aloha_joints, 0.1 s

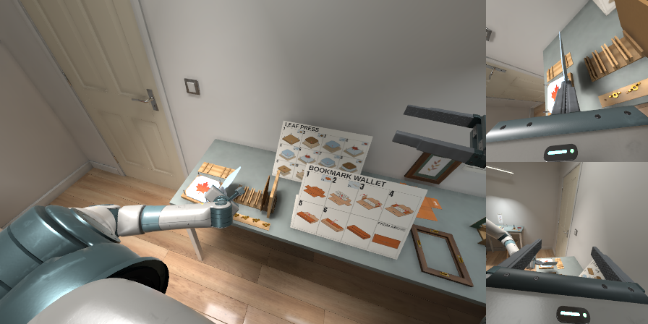R joints 47 16 -7 97 -83 82 -38, 658 -60 575, 11 99 -10, 99 -11 1, 128. L joints 10 47 -47 118 -16 -89 -133, 536 417 125, 63 51 -58, 11 -80 -58, 1. Torso joints 904. Base. Camera 124 45 833, 60 39 -70, 54 -84 0
[0.176, 0.816, -0.821, 2.061, -0.288, -1.557, -2.328, 0.01, 0.818, 0.283, -0.116, 1.686, -1.446, 1.440, -0.657, 1.00, 0.904, 0.000, 0.000, 0.000]

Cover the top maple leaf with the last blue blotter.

[0.191, 0.832, -0.892, 2.021, -0.378, -1.620, -2.422, 0.00, 0.818, 0.283, -0.116, 1.686, -1.446, 1.440, -0.657, 1.00, 0.904, 0.000, 0.000, 0.000]
